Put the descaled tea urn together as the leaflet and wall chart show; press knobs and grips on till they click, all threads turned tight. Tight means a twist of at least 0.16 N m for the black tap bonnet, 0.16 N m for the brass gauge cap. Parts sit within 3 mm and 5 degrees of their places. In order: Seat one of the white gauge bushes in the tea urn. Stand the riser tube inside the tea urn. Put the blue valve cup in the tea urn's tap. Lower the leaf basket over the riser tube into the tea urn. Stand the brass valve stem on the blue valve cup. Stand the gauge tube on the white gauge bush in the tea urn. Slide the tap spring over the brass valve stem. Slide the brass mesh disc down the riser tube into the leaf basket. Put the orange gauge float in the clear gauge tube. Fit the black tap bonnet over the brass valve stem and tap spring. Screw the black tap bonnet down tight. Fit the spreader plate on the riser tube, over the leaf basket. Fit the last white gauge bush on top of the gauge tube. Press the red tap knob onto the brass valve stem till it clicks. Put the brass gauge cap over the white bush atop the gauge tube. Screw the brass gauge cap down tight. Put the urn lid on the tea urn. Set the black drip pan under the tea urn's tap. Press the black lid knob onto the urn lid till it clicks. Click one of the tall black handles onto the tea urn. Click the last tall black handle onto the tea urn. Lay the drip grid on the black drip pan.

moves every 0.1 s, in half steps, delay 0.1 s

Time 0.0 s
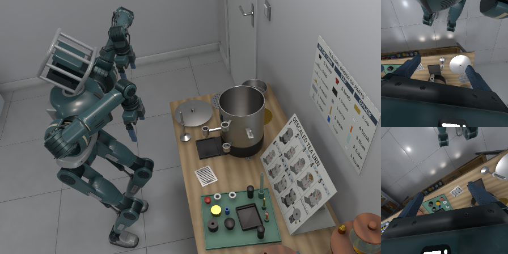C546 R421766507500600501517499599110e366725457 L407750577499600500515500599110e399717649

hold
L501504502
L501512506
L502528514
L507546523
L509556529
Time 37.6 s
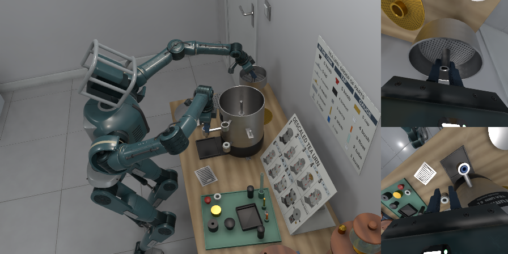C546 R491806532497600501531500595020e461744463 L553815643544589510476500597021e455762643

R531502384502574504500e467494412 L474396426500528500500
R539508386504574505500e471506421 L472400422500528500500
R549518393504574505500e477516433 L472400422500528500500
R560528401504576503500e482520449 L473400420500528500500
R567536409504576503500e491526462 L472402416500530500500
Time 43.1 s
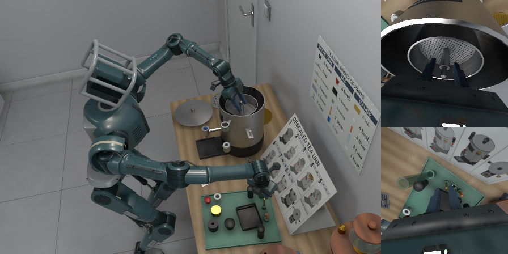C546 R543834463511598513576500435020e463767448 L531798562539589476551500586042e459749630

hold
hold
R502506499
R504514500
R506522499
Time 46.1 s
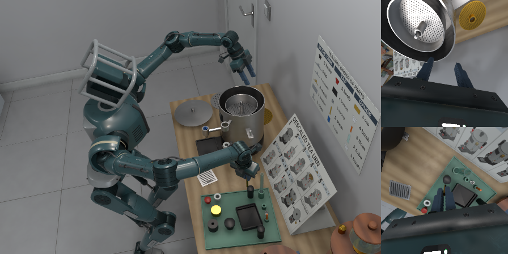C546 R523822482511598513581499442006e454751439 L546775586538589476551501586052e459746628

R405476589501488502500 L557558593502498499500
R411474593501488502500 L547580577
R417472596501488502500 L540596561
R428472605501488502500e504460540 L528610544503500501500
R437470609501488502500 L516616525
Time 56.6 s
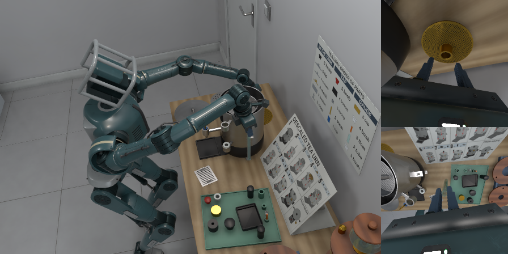C546 R530768499517598505533499405014e455733464 L558846606538590478551500586052e465781629

R447426580500484500500e482464542
R443434586500484500500e481468544
R442442589501486502500e483472548
R445452585501486502500e484476545
R453462573500488500500e484480541
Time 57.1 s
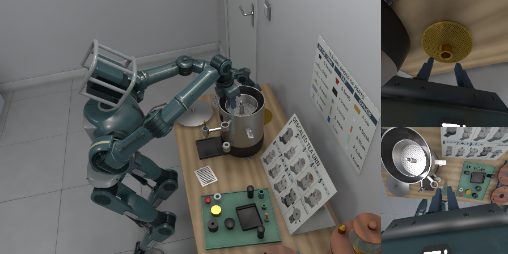C546 R516751522515598508546500411014e450725476 L558846606538590478551500586052e465781629

R466474554500492500500
R479484534500496500500
R492492515
R497498504
hold
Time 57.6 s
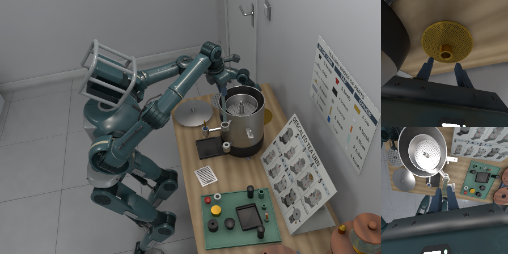C546 R510747530515598508549500413014e449723481 L558846606538590478551500586052e465781629

hold
R500508500
R503520501503498501500
R503538501
R502552499
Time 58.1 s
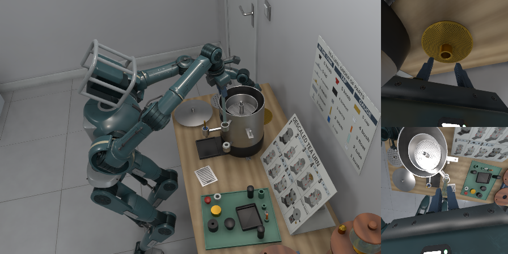C546 R511750530515598509550501413014e449723480 L558846606538590478551500586052e465781629

R499568498
R500580500
R500586500
R500584500
R500574500e509514482
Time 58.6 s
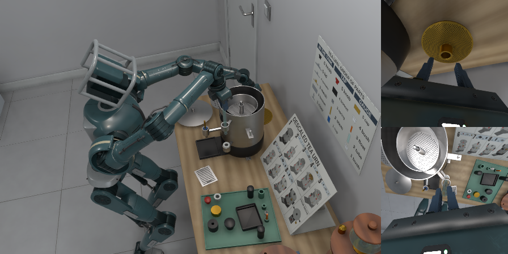C546 R511770530515598509550501413014e452727471 L558846606538590478551500586052e465781629

R500562500
R500542500
R500526500
R500512500
hold
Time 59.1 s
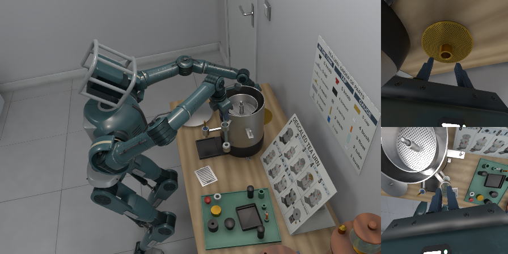C546 R511782530515598509550501413014e454730467 L558846606538590478551500586052e465781629

hold
R500500500
R500504500
R500510500
R500512500
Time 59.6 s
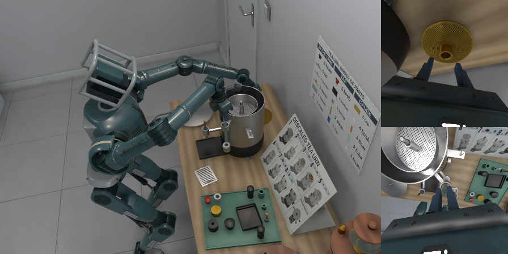C546 R511783530515598509550501413014e454730467 L558846606538590478551500586052e465781629

R500512500
R499510498
R499512498
R500512500
R500512500
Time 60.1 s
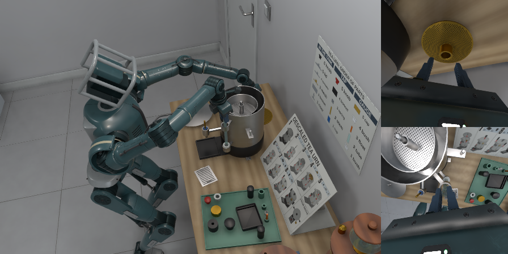C546 R510786530515598509550501413014e455731467 L558846606538590478551500586052e465781629

R500512500
R500512500
R500512500
R500512500
R500500500
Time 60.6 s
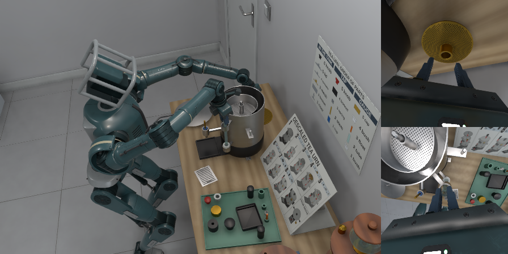C546 R510788530515598510550501413014e455732466 L558846606538590478551500586052e465781629

hold
hold
hold
hold
hold
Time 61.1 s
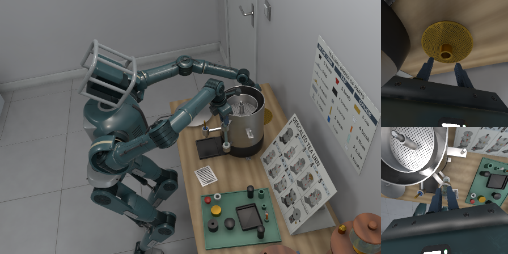C546 R510788530515598509550501413014e455732466 L558846606538590478551500586052e465781629

R500500500500500500514
hold
hold
hold
hold
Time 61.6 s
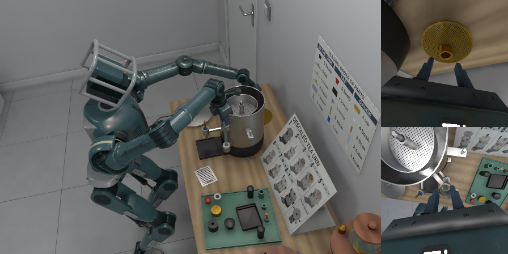C546 R510788530515598509550501413028e455732466 L558846606538590478551500586052e465781629

hold
hold
hold
hold
hold
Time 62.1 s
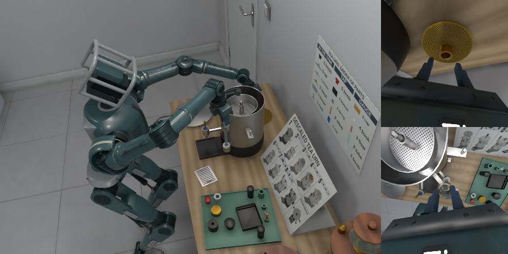C546 R510788530515598509550501413028e455732466 L558846606538590478551500586052e465781629

hold
R500486500
R503476496498498501495
R512484474495488504500
R524508447494476510500
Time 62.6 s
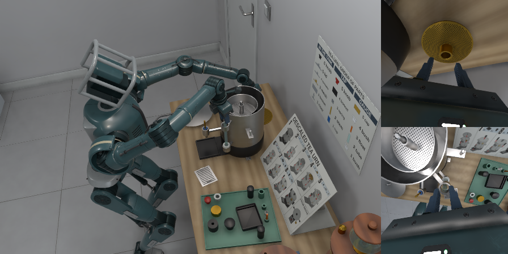C546 R511785529514599509551500414023e455731467 L558846606538590478551500586052e465781629

R534538422488462517500
R538562411483450519500
R539576409480448518500
R541578408481450516500
R541578408480450514500
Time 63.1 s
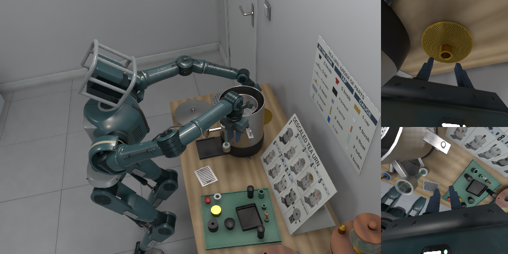C546 R521801506497600496582501443023e462745463 L558846606538590478551500586052e465781629

R542578407478450510500
R542578407476450509500
R544576406477450507500
R547576407476450505500e511540506
R548576405474450501500
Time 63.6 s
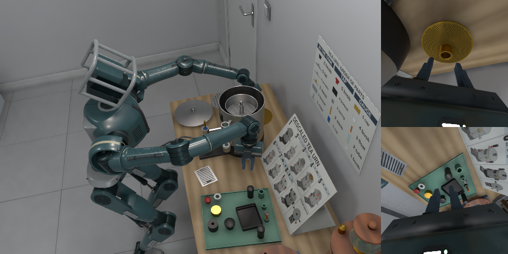C546 R531819483494597476598501480023e466756464 L558846606538590478551500586052e465781629

R549574406475450499500
R548574409477452498500e507554481
R547568416479456497500
R542560429480460496500
R533542447484470494500e501536484
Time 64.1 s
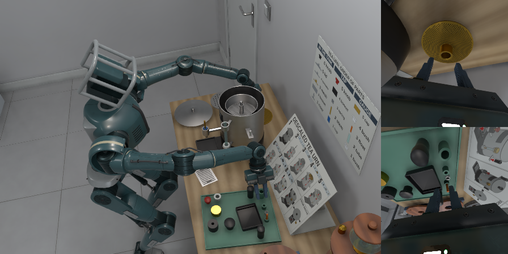C546 R543838460509590457598501522023e468768462 L558846606538590478551500586052e465781629

R520526468491482495500e499528485
R510512484496492497500
hold
hold
hold
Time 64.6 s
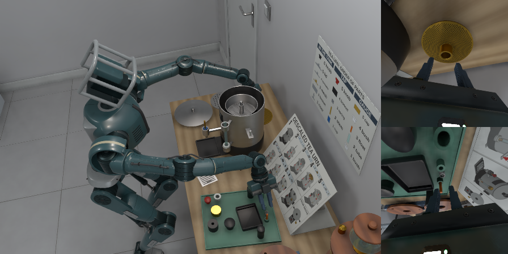C546 R546843454516587453594501533023e468774459 L558846606538590478551500586052e465781629

R500504500500504500500
R500510500500508500500
R500516500500512500500
R500520500500516500500
R500526500
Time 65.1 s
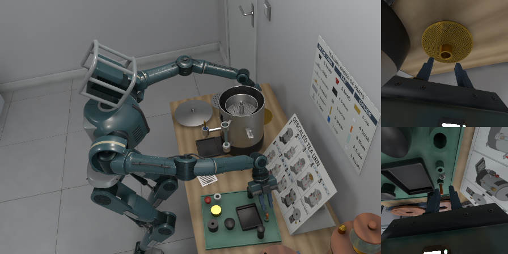C546 R546846453512587451597500525023e469777463 L558846606538590478551500586052e465781629

R500530500
R499530498
R500530500
R501528502
R500524500
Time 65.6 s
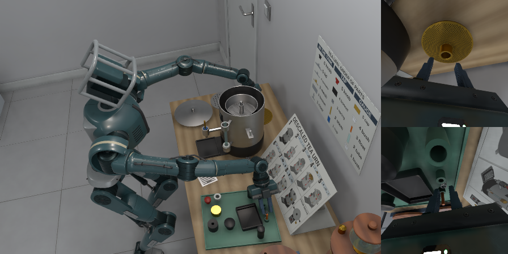C546 R546854453512586451597501524023e470783466 L558846606538590478551500586052e465781629

R500514500
hold
R500500500
R500500500502502499487
hold
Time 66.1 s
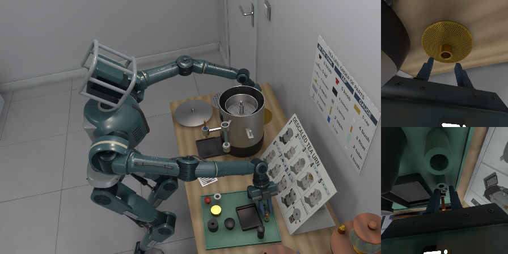C546 R546855453512587451597500524017e469784467 L558846606538590478551500586052e465781629

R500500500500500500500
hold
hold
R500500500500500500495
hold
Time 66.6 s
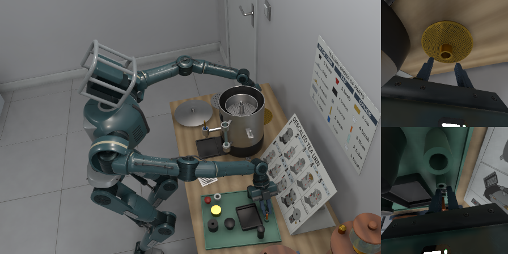C546 R546855453512587451597500524014e469784467 L558846606538590478551500586052e465781629

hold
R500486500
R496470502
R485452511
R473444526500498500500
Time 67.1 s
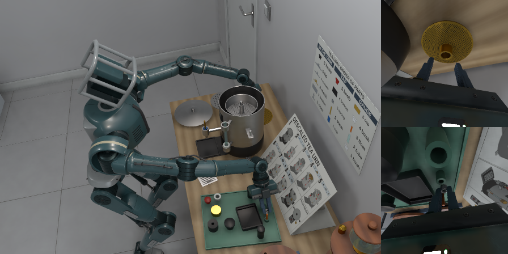C546 R546851454512587451597500524014e469782465 L558846606538590478551500586052e465781629

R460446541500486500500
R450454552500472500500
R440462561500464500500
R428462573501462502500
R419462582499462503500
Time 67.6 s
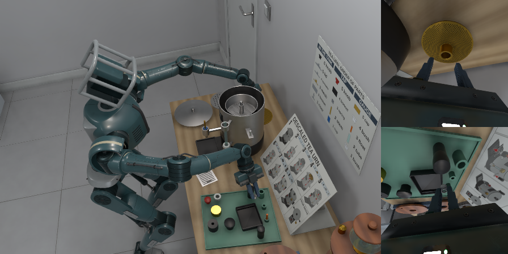C546 R533839467522586455590499543014e465765452 L558846606538590478551500586052e465781629

R417460586498462501500e478442486
R416460588500462500500e482448495
R416460590501462502500
R419460591501462502500
R427458598501460502500
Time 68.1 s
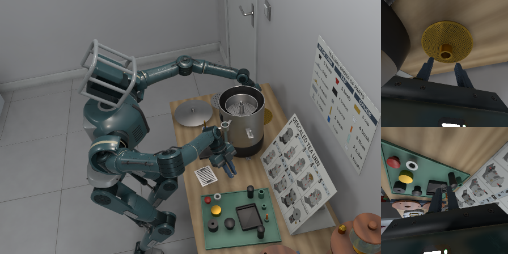C546 R510827492537586466568499573014e459749449 L558846606538590478551500586052e465781629

R434456604499460503500
R444456610498460501500
R454454614500460500500
R464454616500462500500e504470565
R469452618500462500500e502472570
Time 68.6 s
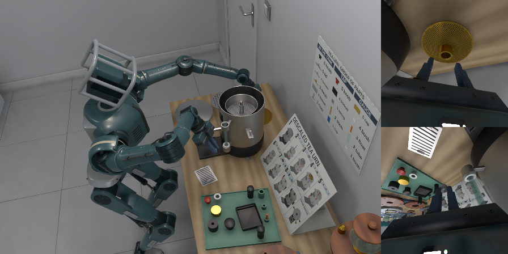C546 R496815520547586481538500593014e460741461 L558846606538590478551500586052e465781629

R471452622501462502500e503478572
R471452617501462502500
R473456608500464500500
R477462593500470500500
R483474568502478499500
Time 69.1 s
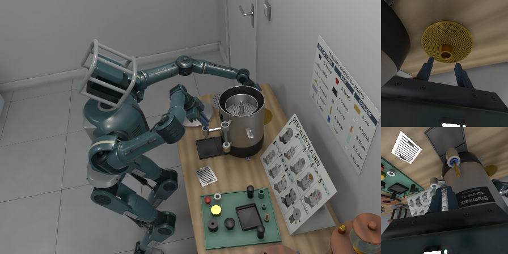C546 R489804548550587495509501600014e460737476 L558846606538590478551500586052e465781629

R492484539502488499500
R497494517500494500500
R500498504500498500500
hold
hold
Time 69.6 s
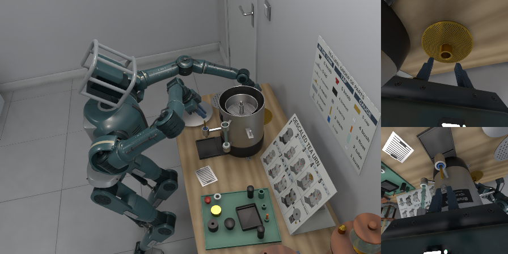C546 R488801555550587500500500600014e459737482 L558846606538590478551500586052e465781629

R499502498
R499506498
R499510498
R498512501
R498512501
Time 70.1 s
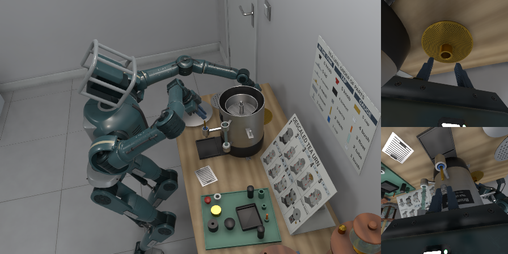C546 R487803555550587500501500600014e460737482 L558846606538590478551500586052e465781629

R500512500
R499512498
R500512500
R500512500
R500512500
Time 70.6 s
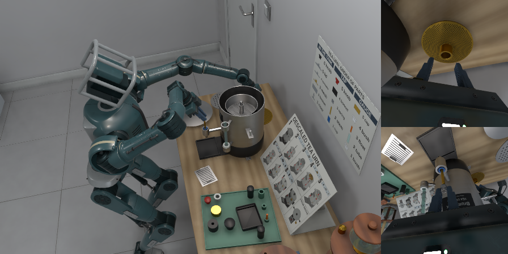C546 R487806555550587500501500600014e461738482 L558846606538590478551500586052e465781629

R500512500
R500512500
R500512500
R500512500
R500512500
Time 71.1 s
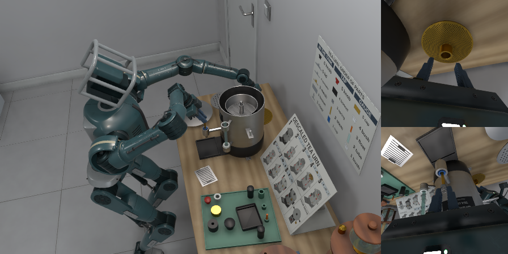C546 R487808555550587500501500600014e461740483 L558846606538590478551500586052e465781629

R500512500
R500512500
R500512500
R500512500
R498512501
